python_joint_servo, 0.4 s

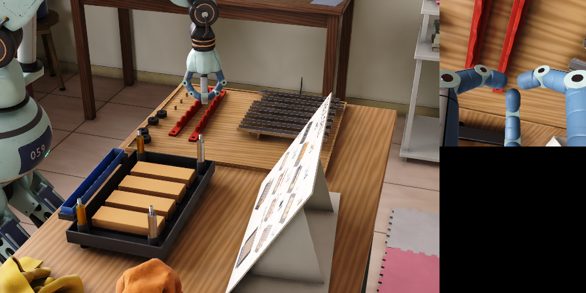R joints -23 27 98 -6 46 36, 449 199 869, 0 0 -100, 99 -16 0, 13, tips 0 -15 132, 12 7 132, -12 7 132. Torso joints 211. Base. Camera 1010 -1247 1585, -30 82 -48, 94 33 -1
arm.servo_j([-0.404, 0.466, 1.714, -0.097, 0.799, 0.628])
arm.gripper.move(0.013)
arm.move_thumb(0.000, -0.015, 0.132)
arm.move_index(0.012, 0.007, 0.132)
arm.move_middle(-0.012, 0.007, 0.132)
torso.move(0.211)
base.move(0.000, 0.000, 0.000)

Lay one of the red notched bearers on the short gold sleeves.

arm.servo_j([-0.537, 0.558, 1.639, -0.134, 0.797, 0.556])
arm.gripper.move(0.014)
arm.move_index(0.013, 0.008, 0.133)
arm.move_middle(-0.013, 0.008, 0.133)
